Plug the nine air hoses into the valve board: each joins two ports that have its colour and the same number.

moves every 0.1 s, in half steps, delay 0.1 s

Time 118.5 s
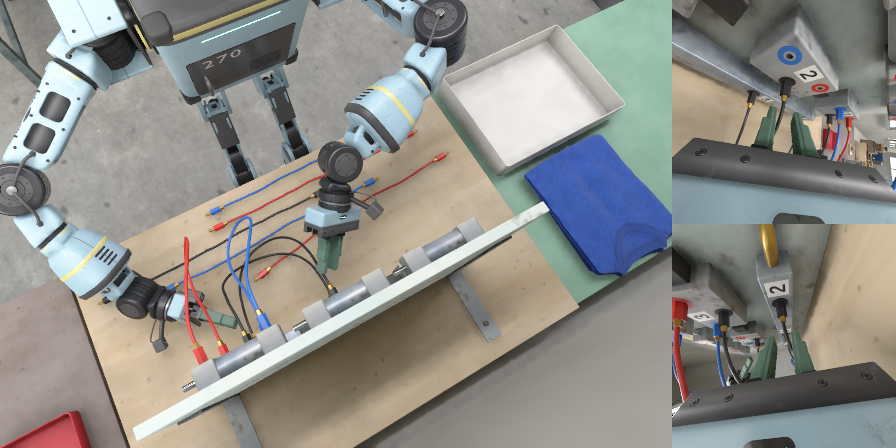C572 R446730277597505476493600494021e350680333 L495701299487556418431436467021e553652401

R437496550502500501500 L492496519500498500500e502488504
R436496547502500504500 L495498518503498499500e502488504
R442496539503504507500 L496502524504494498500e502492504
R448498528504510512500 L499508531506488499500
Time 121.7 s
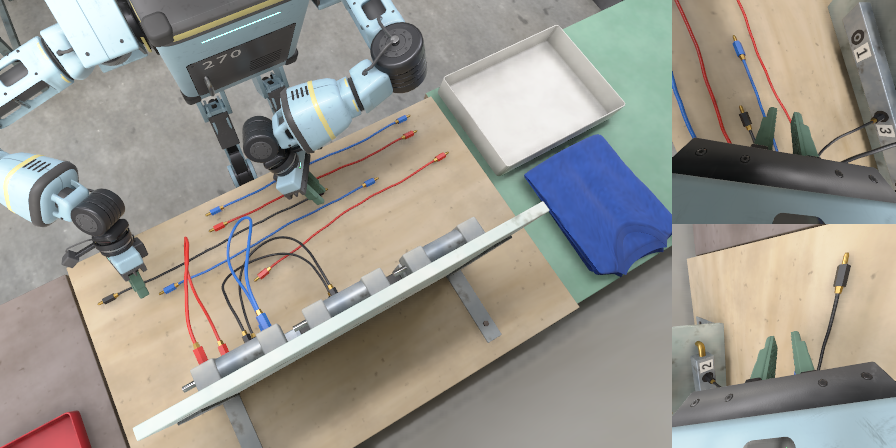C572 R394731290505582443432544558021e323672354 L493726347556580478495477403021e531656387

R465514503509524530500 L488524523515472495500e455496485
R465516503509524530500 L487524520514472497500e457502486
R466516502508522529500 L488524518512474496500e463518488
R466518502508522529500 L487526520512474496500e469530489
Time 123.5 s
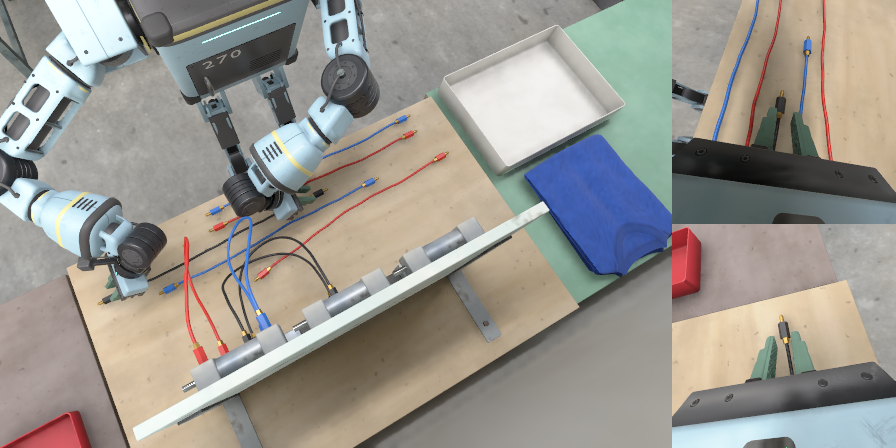C572 R375740291442575468452501588021e339686342 L486740353560574528543500410021e511669381

hold
hold
L504502498
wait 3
R495504497 L505504503
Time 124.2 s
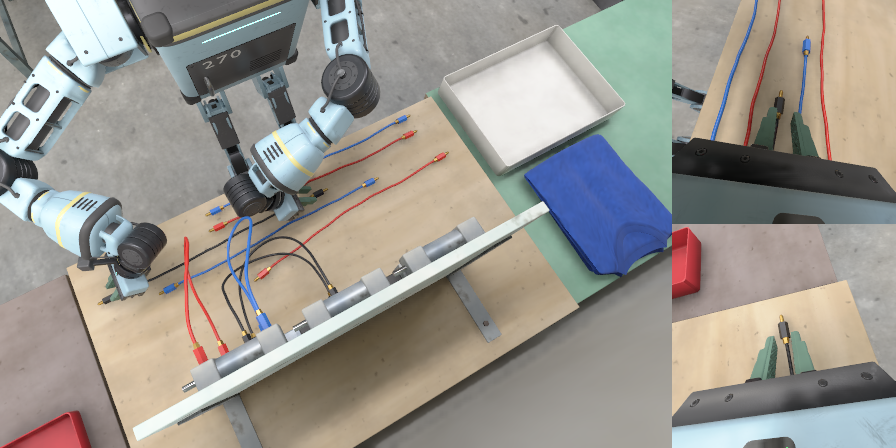C572 R375740291442575468452501588021e339686342 L487740352560574529543500410021e511669381

R488506492 L511508509500498500500
R480512490 L518516516500496500500
R479518489499498502500 L521522519500494500500
R482524491 L517526514
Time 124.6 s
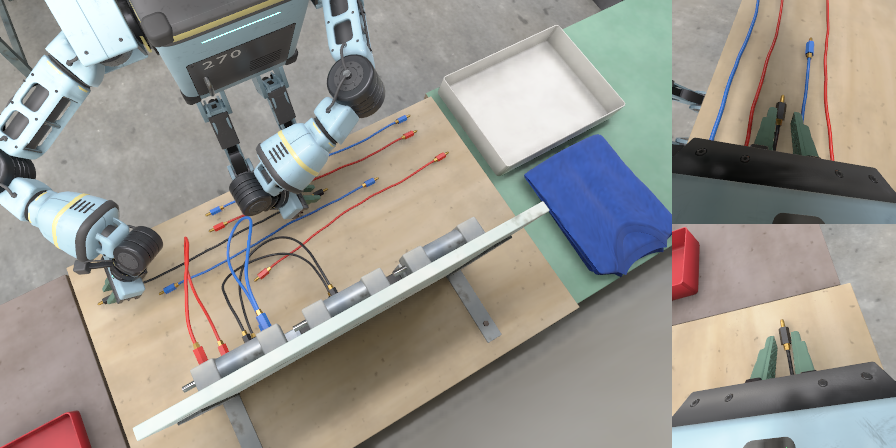C572 R371742289442574467451500587021e337685343 L490743355560575530545500411021e515670382

R490526493 L511528509
R493520496 L506522506
R497514498 L503514502
R500508500
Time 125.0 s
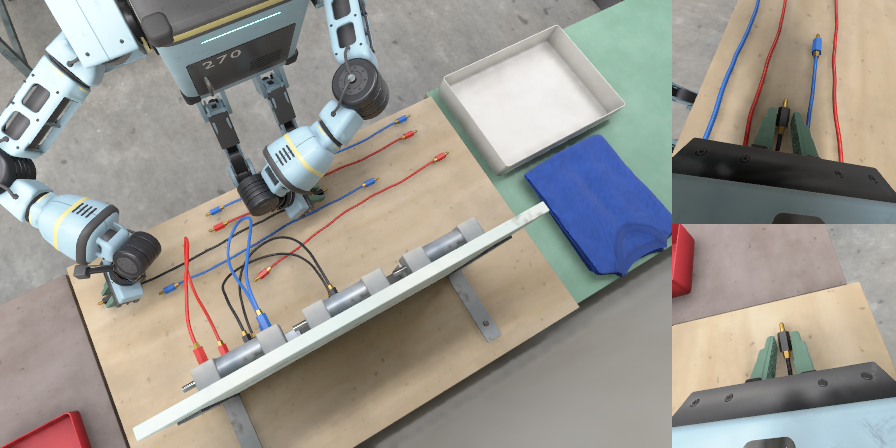C572 R370746288441574467451500587021e337686343 L492747357559574530546500411021e516672382

hold
R502504501503500499500
R502504501503500499479 L500506500500500500479
hold
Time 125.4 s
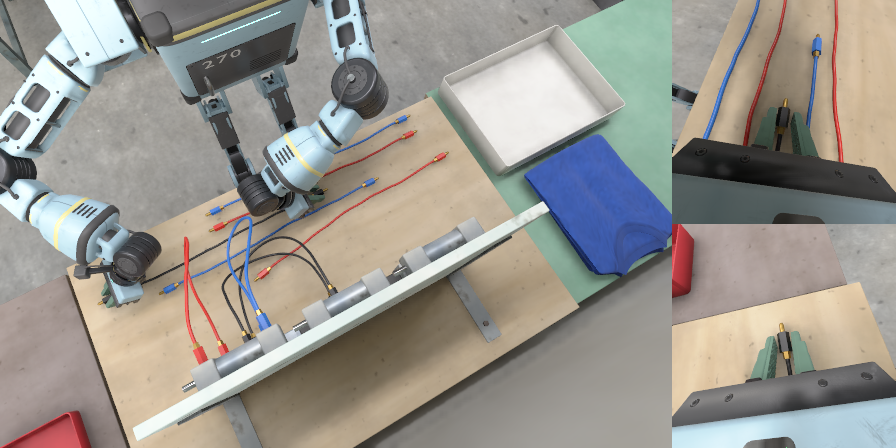C572 R370746288441574467451500587020e338687343 L492747357559574531546500411018e516673382

hold
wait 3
R503494499 L502496497
R504480500 L499482494
R506458502 L494458494
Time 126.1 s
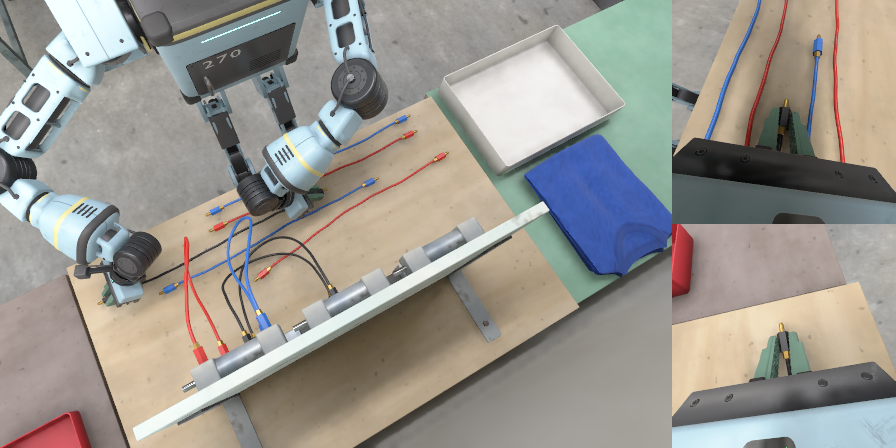C572 R370746288441574467451500587015e337686343 L492747357559574531546500411015e516672382

R507440507 L491440496e492446497
R511430509 L492428497e494434498
R515426510 L496424495499502502500e499430502
R526438519500498500500 L510430495495506504500e513426509
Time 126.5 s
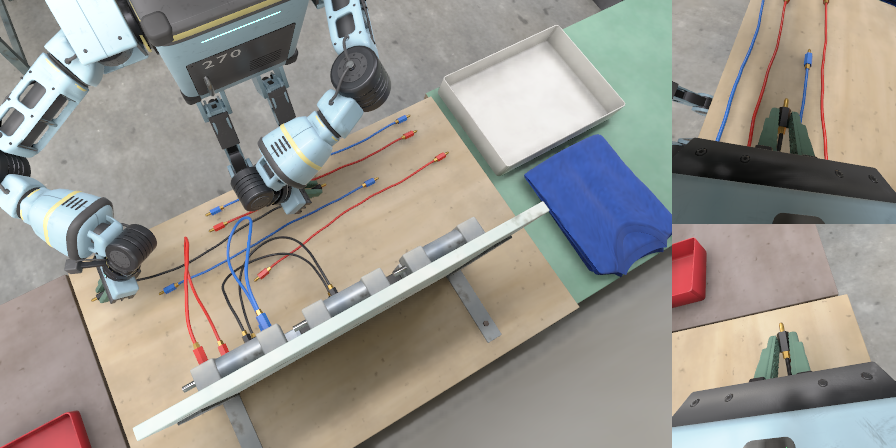C572 R372732290442574467451500587015e336682342 L490733356560575530545500411015e516659382

R540448531499494497500e508474488 L530438493491510503500e532428516
R554466545499492497500e516458479 L548452495485516505500
R567480555498492496500e526450471 L563462495481522507500
R574486562499492494500e535452468 L571464493477526509500
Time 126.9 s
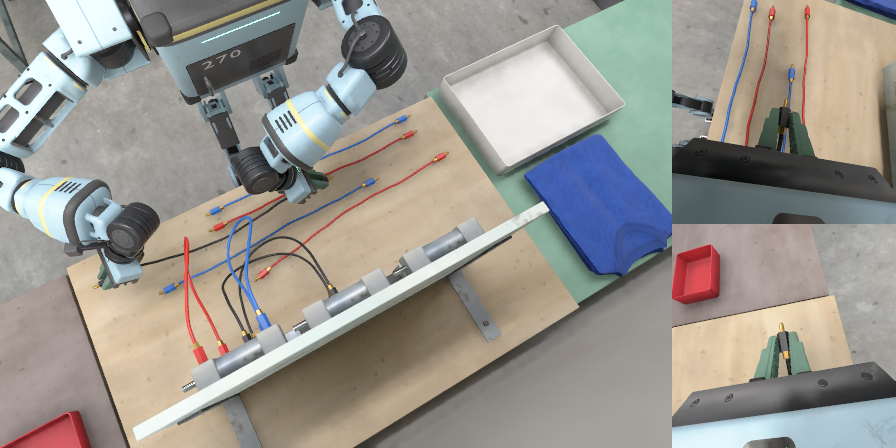C572 R382723298445575464447502585015e340674338 L498721354560579517536492407015e527644388

R576490566500492496500e548452462 L574468493476528508500
R578490567499490494500e556456462 L576466492476528508500
R578490567499490494500e567462462 L575468494477526509500
R579490566499490494500e576466463 L574468493476526508500e593486574
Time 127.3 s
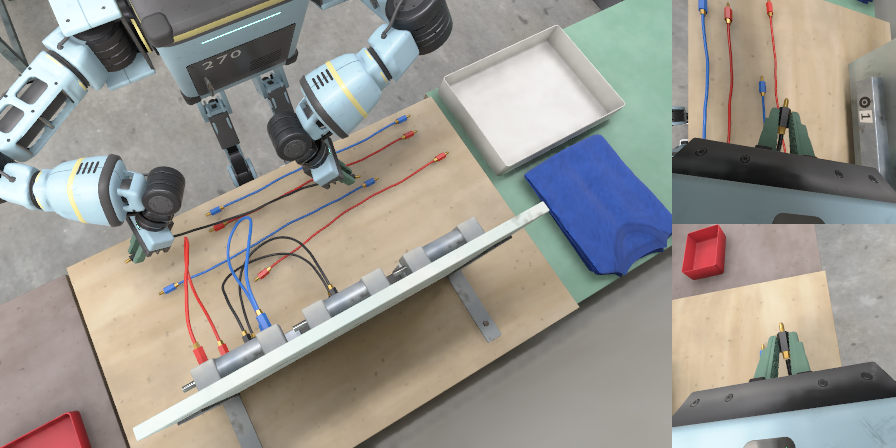C572 R398720312451577459441505581015e352665330 L514713352555583490517477404015e546635401

R582490560499488494500e587466466 L570472491476528508500e589498576
R588490552500484493500e595454471 L561480487476526508500
R594488542498482492500e602438478 L550486485476526508500
R603486529496478488500e605428489 L536496481477526506500
